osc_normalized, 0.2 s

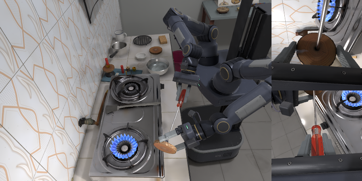R 377 355 269, 35 60 -72, 87 -50 0, 25. L 486 551 227, 93 7 -35, -35 1 -94, 92. Base. Camera 569 955 932, 1 -73 -69, -99 8 -11

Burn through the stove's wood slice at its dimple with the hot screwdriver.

[0.000, 0.000, 0.000, 0.000, 0.000, 0.000, 1.00, 0.000, 0.000, 0.000, 0.000, 0.000, 0.000, -0.49, 0.000, 0.000, 0.000]
